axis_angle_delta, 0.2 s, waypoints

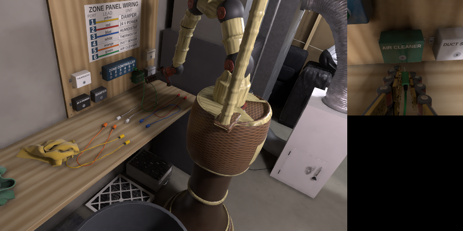R 678 -205 962, 80 -4 -60, -4 -100 0, 13. Base. Camera -228 1006 1738, 39 -72 -58, -83 -55 12

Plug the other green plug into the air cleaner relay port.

position: 0.4 0.1 -0.8; rotation: 0.38 0.01 0.92 0.3; gripper: 0.0
base: 0.1 0.0 0.0
